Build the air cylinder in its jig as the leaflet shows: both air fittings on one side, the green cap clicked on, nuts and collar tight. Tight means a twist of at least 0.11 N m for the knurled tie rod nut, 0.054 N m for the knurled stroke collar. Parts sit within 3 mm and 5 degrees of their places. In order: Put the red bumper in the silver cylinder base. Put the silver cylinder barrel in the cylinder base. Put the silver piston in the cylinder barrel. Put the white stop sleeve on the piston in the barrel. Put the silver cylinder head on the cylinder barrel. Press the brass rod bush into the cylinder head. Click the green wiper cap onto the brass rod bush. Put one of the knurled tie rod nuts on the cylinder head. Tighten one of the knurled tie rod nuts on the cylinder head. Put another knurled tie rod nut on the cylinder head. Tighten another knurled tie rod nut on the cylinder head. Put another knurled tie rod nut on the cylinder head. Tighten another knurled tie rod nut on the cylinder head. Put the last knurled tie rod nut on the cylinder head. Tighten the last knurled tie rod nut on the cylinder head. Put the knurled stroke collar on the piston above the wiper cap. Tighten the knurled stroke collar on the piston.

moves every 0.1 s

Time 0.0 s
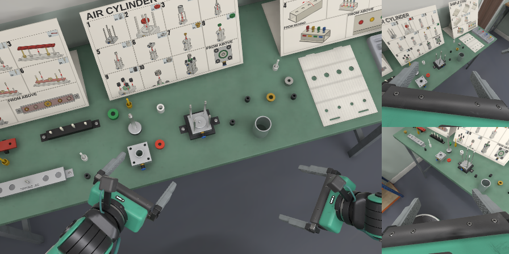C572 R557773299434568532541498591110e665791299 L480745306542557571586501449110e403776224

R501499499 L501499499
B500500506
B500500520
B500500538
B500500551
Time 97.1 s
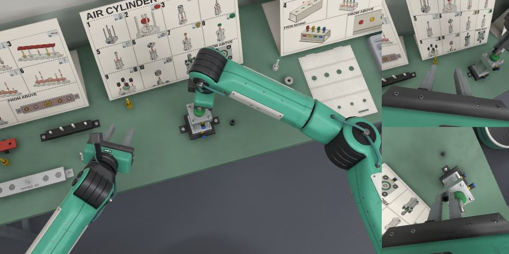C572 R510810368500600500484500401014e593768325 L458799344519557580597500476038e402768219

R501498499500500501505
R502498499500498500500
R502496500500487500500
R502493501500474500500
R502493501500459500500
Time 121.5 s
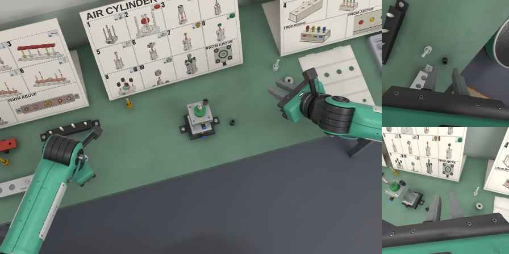C572 R555798374446562557573500568019e673755313 L428828322500600500562499422030e406760232

R504500499502492502500e508500495
R504499498502493502500e509500495
R504499498502493503500e508499496
R504499498501493502500
R504498499501496501500
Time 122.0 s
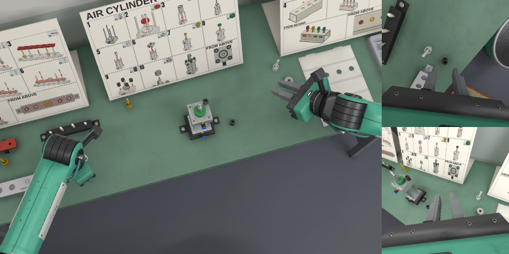C572 R557798373436558551563500578019e677755310 L428828322500600500562499422030e406760232

R501499499
hold
hold
R501499499
hold
L501504499
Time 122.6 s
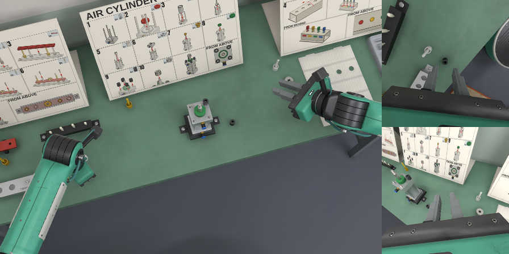C572 R557798373436557551562500578019e678755309 L428828322500600500562500422030e406760232

L500514499
L500520499
L500520499
L500518499
L500516499
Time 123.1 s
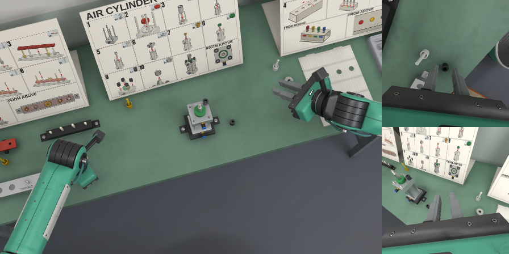C572 R557798373436557551562500578019e678755309 L428839322500600499562499422030e406764233

L500511499
hold
hold
hold
L501499500501500500470
hold
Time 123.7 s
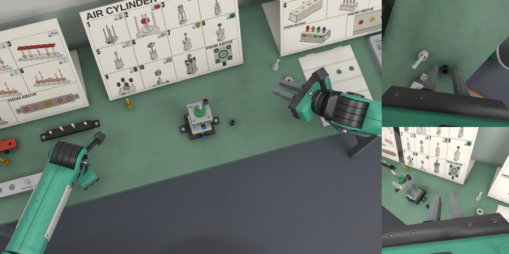C572 R557798373436557551562500578019e678755309 L428841322500600500562500422028e406765233

hold
hold
hold
hold
L501486499500498500500
L505473500500494500500
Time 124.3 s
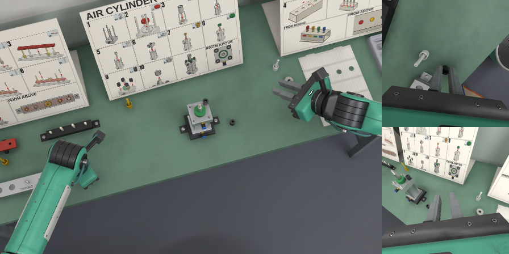C572 R557798373436557551562500578019e678755309 L429837322500600500564500423014e406765233

L517466505500482500500
L529465509500468500500
L539467513499458500500
L543470515499454500500
L545472515500453500500
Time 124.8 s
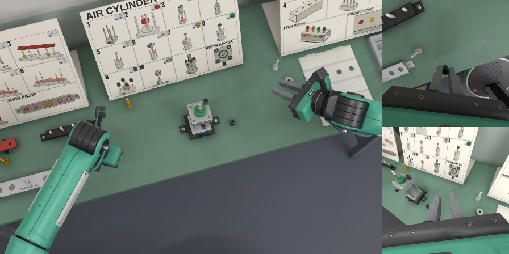C572 R557798373436557551562500578019e678755309 L446821329500600500598500479014e410760241

L545473515500453500500e517489530
L546475515500452499500
L546475515500452499500
L545477515500453500500
L546477515500453500500
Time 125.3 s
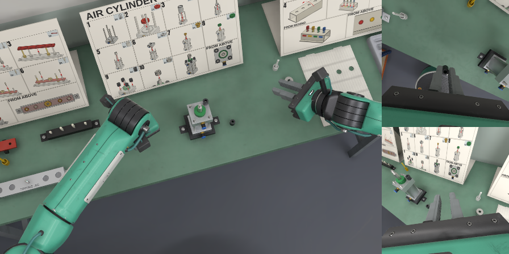C572 R557798373436557551562500578019e678755309 L470808337500600500578500562014e419754256

L547478516500453499500
L547477516500453499500
L546478515500453500500
L545478514500454500500e534485529
L541480513500458499500
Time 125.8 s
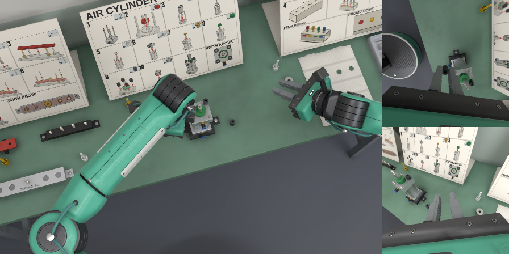C572 R557798373436557551562500578019e678755309 L495796346500600500505500600014e435748272

L535483511501463499500
L526487508501472500500
L518490506500481500500
L510495502500489499500
hold
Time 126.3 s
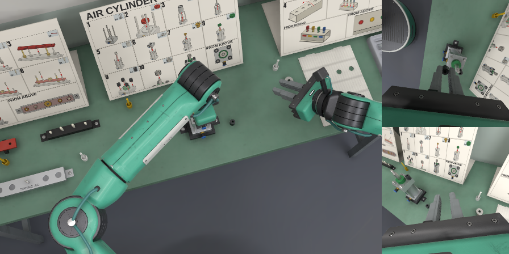C572 R557799373436557551562500578019e678754309 L506792350500600500466500594014e445744278

hold
hold
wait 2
L499499499
L498499498
hold
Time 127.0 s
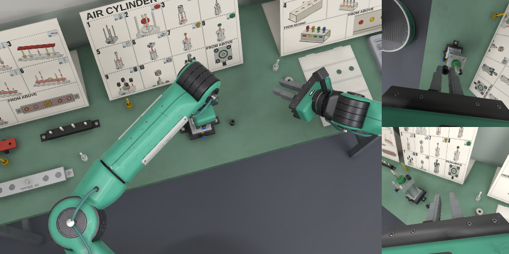C572 R557798373436557551562500578019e678754309 L505792350500600500466500594014e445744278

hold
hold
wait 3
L495502507500500501500
L491506514
L493511511
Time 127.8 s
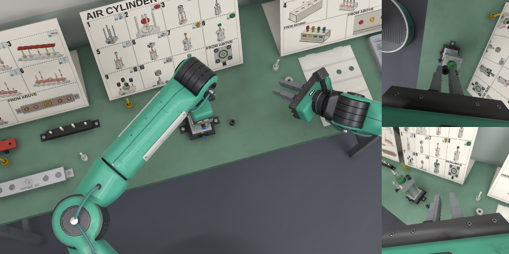C572 R557798373436557551562500578019e678754309 L503794353500600500466500594014e446745279

L496514503
L498518499
L499520499
L499521499
L500520499
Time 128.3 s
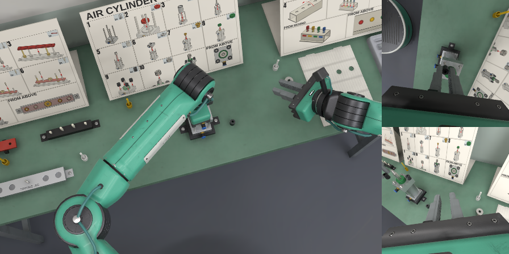C572 R557798373436557551562500578019e678754309 L503804354499600500467500594014e446750279

L499511498
L499503498
hold
hold
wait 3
L500501499
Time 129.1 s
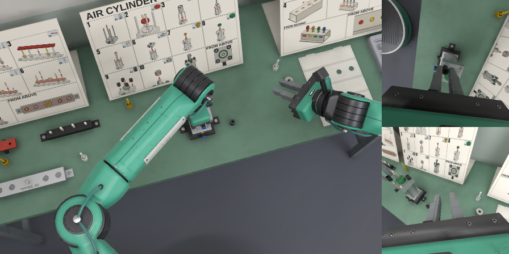C572 R557798373436557551562500578019e678754309 L503806354500600500467500594014e446751279

L501504499
L500506499
L499506499
L499506498
L499508498
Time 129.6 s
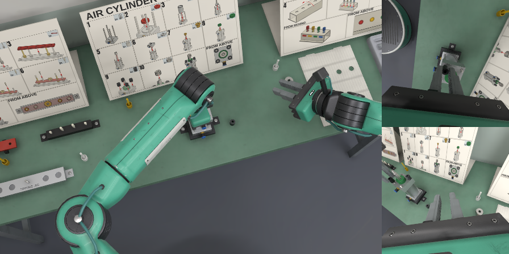C572 R557798373436557551562500578019e678754309 L503809354500600500467500594014e446753280

hold
L499502499
hold
hold
L499502499500524500500
L499502499500549500500
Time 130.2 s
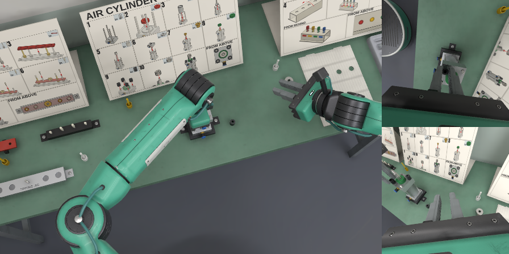C572 R557798373436557551562500578019e678754309 L503810354500600500479500598014e446754280

L499502499500559500500
L499502499500561500500
L499502498500561500500
L499502498500561501500
L499502498500561501500
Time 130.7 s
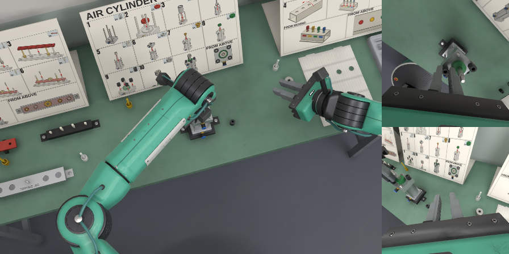C572 R557799373436557551562500578019e678754309 L503810354500600500578500563014e446754280

L498501498500561501500
L498501497500561500500
L498501497500561500500
L498501498500561501500
L498501498500561501500
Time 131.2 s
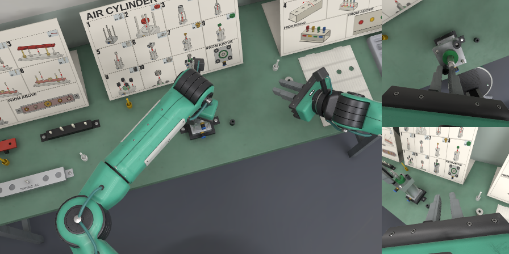C572 R557798373436557551562500578019e678754309 L503810354501600501591500457014e446754279

L498501498500561501500
L498501498500561501500
L498501498500561501500
L498501499500560501500
L498501499500561501500
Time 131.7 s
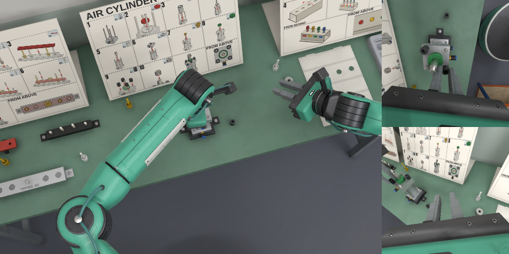C572 R557798373436557551562500578019e678754309 L503810354500600500501500400014e446755280

L498501499500561501500
L498501499500561500500
L498501499500561500500
L498501499500561501500
L498501500501561501500
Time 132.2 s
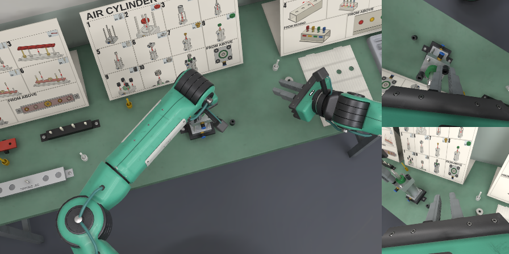C572 R557798373436557551562500578019e678754309 L504810354500600500410500456014e446755280

L498501500500560501500
L498501500500558500500
L498501499500545500500
L498501499501529500500
L498501500501515500500
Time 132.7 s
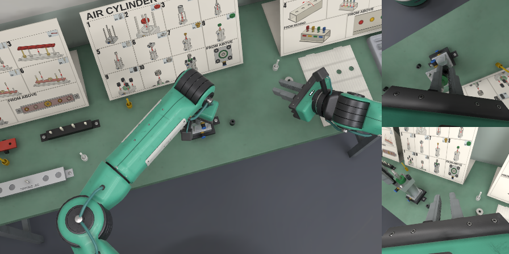C572 R557798373436557551562500578019e678754309 L503810354500600500408500540014e446755280

L498501500
hold
hold
L498501500500500500510
L498501500500500500505
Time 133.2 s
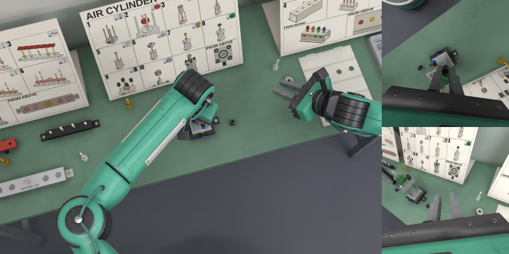C572 R557798373436557551562500578019e678754309 L503811354500600500410500544023e446755280

hold
hold
L499496498501493500500
L498492497500481500500
L498491497500466500500
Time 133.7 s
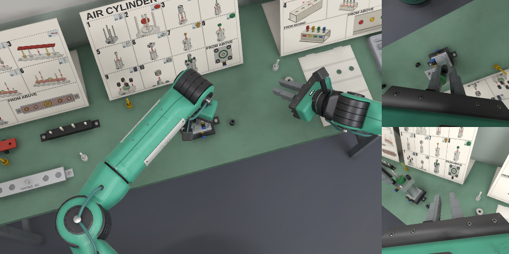C572 R557798373436557551562500578019e678754309 L503809354500600500404500527019e446755279

L499493497500453500500
Re498501502 L500497498500446500500e502496501
L499499499500443500500
L500499499500442500500
L500499498500442499500
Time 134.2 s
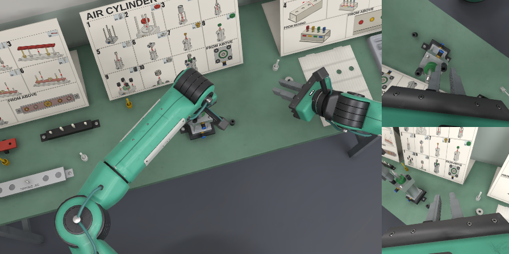C572 R557798373436557551562500578019e678755309 L503808353499600500426500432019e446753279

L499499498500442499500
L499499498500442500500
L500499499500442500500
L500499499500443500500
L499499499500442500500
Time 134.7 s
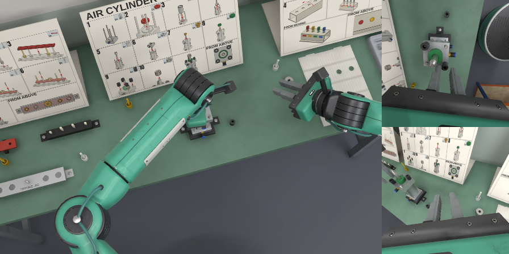C572 R557798373436557551562500578019e678755309 L503808353499600499525500403019e446753279

L499499499501443500500
L499499499501443499500
L500499498500442499500
L500499498500442500500
L500499499500443500500e503498502
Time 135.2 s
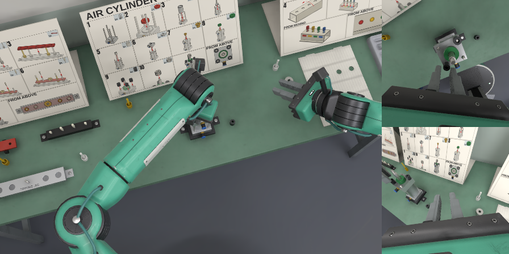C572 R557798373436557551562500578019e678755309 L503808353500600500597500475019e446753279

L499499499500443500500
L499499499500442500500
L499500498500442500500
L500499498500443499500
L500501499500442499500
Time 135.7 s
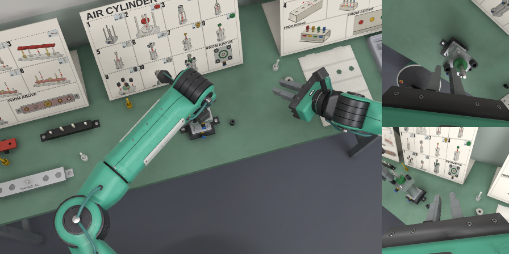C572 R557798373436557551562500578019e678754309 L503808353500600500569500573019e445753279

L500504500500442500500e503500501
L500506501500442500500
L500504501500443500500
L500504500500450500500
L500501499500465500500
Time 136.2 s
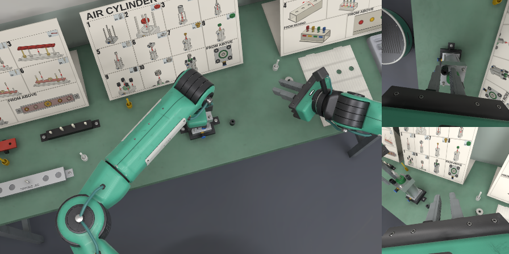C572 R557799374436557551562500578019e678755309 L503811354500600500478500597018e446753280

L499499498500480500481
L499499498500492500500
hold
hold
L499499499500513500500
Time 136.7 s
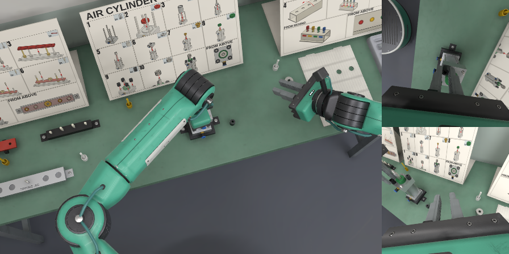C572 R557798373436557551562500578019e678755309 L503811354500600500468500595014e446753280

L499499499500537500500
L499499499500554500500
L499499499500559500500
L499499498500560500500
L499499498500560501500
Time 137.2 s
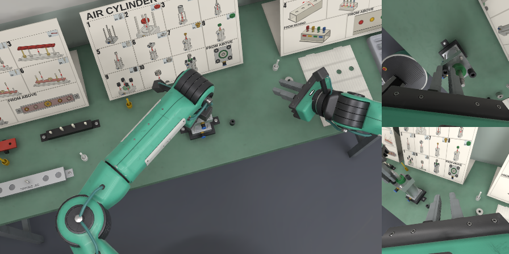C572 R557799373436557551562500578019e678755309 L503811354500600500563500578014e446754279

L499499498500561501500
L499499498500560501500
L499499498500560501500
L498499498500560501500
L498499498500561501500
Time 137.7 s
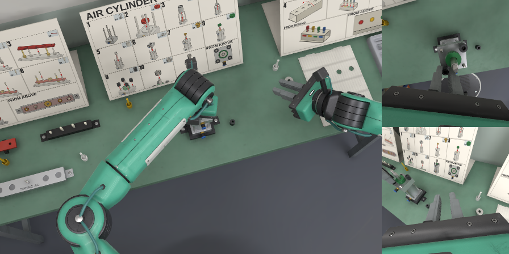C572 R557798373436557551562500578019e678755309 L503811354500600500598500478014e446754280

L498499498500560501500
L498499498500560501500
L498499498500560501500
L498498498500561501500e503497502
L499499498500560501500
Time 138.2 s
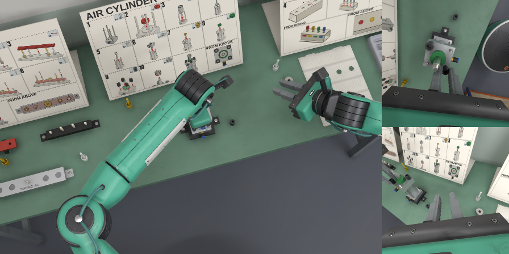C572 R557798373436557551562500578019e678755309 L503811354500600500523500403014e446754280

L499499498500560500500
L498499499500561500500
L498499499500560501500
L498499499500560501500
L499499499500561501500
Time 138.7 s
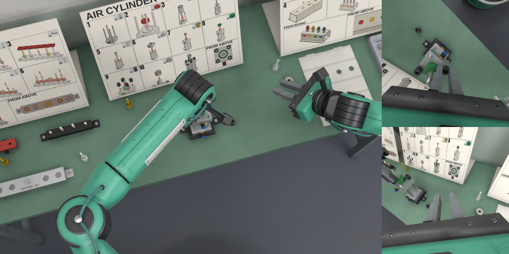C572 R557798373436557551562500578019e678755309 L503811354501600500423501436014e446754279

L499499499500560501500
L499499498500560501500
L498499498500560501500
L498499498500553501500
L498499499500536501500
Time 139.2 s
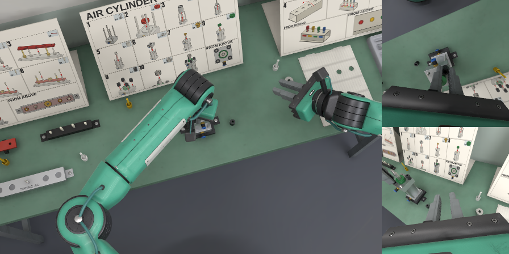C572 R557798373436557551562500578019e678755309 L503811354500600500406500533014e446755279

L499499499500520501500
hold
L498498499500502500500
L498498499
hold
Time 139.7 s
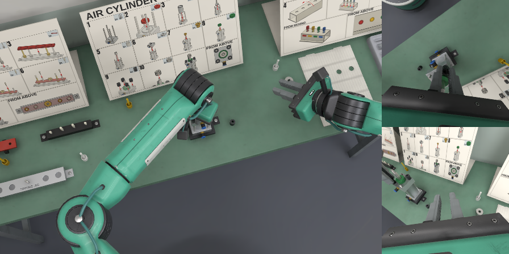C572 R557798373436557551562500578019e678755309 L503811354500600499410501545014e446755280

L499499499501499501510
L499499499501499501505
hold
L500499498500500500500
L499498498500497500500
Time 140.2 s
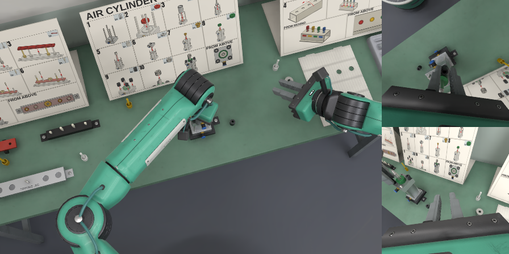C572 R557798373436557551562500578019e678755309 L503811354500600500410500544019e446754280

L499494497500485500500
L498492497500471500500
L499493497500457499500
L499496498500447499500
L499497499500443500500e503497502
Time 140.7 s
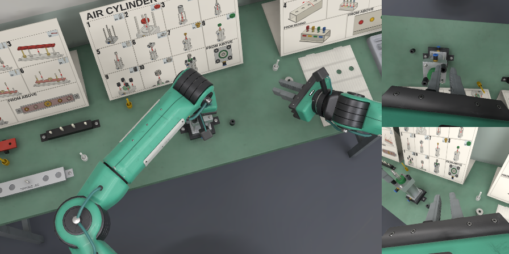C572 R557798373436557551562500578019e678755309 L503809353500600500403500475019e445754279

L500498499500442500500
L500499499500442500500
L499500498500443499500
L499499499501442499500
L499499499501442500500
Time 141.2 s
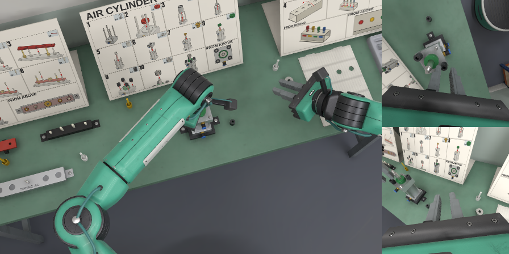C572 R557798373436557551562500578019e678755309 L503808353500600500476500403019e445753279

L500499499500443500500
L500499498500442499500
L500499498500442499500
L499499499500442500500e503497502
L499499499500443500500
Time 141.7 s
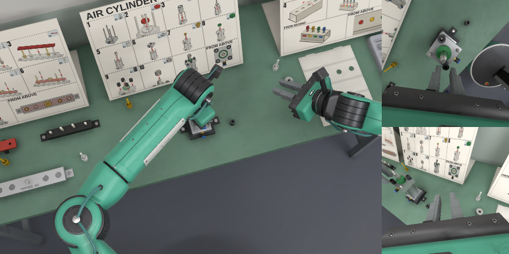C572 R557798373436557551562500578019e678754309 L503808353500600500573500432019e446752279

L499499499500443500500
L499500498500442500500
L500499499500442500500
L500498499500443499500
L500498498500442499500
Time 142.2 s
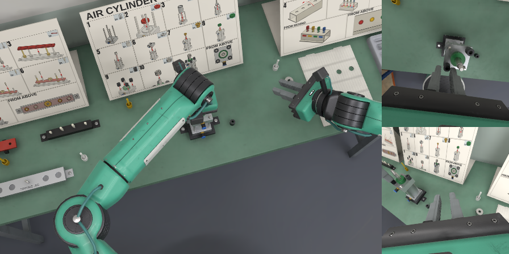C572 R557798373436557551562500578019e678754309 L503808353500600500595500531019e446752279

L499499498500442500500
L499501499500442500500e503499502
L500503500500443500500
L501505500500443500500
L501505500500442500500
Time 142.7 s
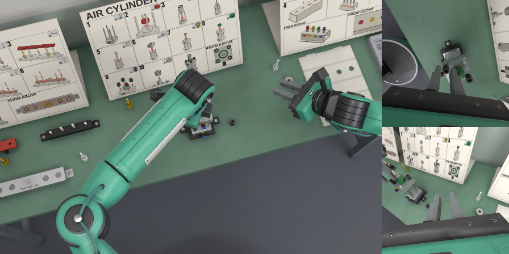C572 R557798373436557551562500578019e678755309 L503810354500600500518500598019e446752279

L500503500500447500500
L499501499500461500500
L499500498500475500481
L499499498500488499500
hold
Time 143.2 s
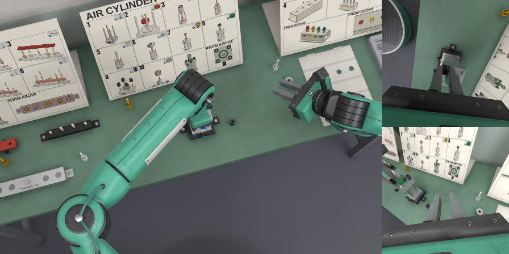C572 R557798373436557551562500578019e678755309 L503811354500600500466500594014e446752280

hold
L499499499501508500500
L499499499501530500500
L499498499500550501500
L499498499500558501500
